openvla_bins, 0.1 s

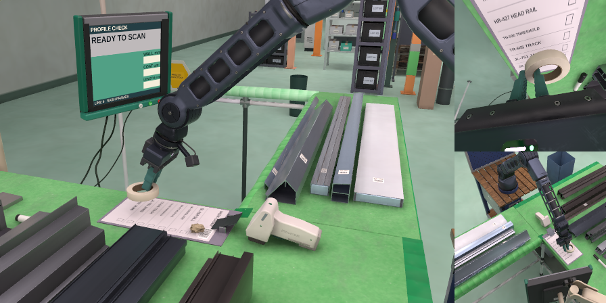R -196 81 1063, -40 80 45, -33 34 -88, 15. Camera 526, 0 -93 -36

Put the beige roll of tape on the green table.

111 126 131 128 128 128 22
